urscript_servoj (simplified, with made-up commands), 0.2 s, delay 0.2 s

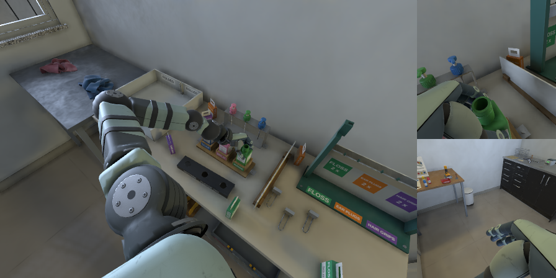R joints 167 8 18 93 83 -34 84, 468 -372 1325, 64 -26 -73, -57 -79 -21, 81, tips 13 -10 103, 18 89 104, 3 90 105, -11 90 102. L joints 106 94 47 115 16 9 -51, 447 351 921, 17 -53 -83, -95 -31 0, 39, tips 12 -13 104, 18 -64 106, 4 -64 106, -10 -64 102. Torso joints 789. Base. Head 58 50. Camera 94 67 1518, 34 54 -77, 85 -53 0
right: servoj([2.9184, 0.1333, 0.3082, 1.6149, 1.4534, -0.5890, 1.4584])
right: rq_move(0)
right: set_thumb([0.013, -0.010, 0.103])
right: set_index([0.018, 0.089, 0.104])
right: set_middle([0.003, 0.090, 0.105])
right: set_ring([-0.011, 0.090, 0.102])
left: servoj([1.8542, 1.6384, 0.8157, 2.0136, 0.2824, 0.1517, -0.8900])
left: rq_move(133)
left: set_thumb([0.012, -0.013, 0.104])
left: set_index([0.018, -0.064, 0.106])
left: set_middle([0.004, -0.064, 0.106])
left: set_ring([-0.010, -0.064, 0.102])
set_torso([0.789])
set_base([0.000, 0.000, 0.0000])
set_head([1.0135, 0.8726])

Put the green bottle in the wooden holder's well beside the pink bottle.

right: servoj([2.9193, 0.1339, 0.3083, 1.6159, 1.4535, -0.5888, 1.4587])
left: servoj([1.8349, 1.6220, 0.7867, 1.9979, 0.2312, 0.1502, -0.8999])
left: rq_move(179)
left: set_thumb([0.013, -0.035, 0.099])
left: set_index([0.018, -0.052, 0.103])
left: set_middle([0.003, -0.057, 0.104])
left: set_ring([-0.010, -0.061, 0.101])
set_base([0.000, 0.000, -0.0001])
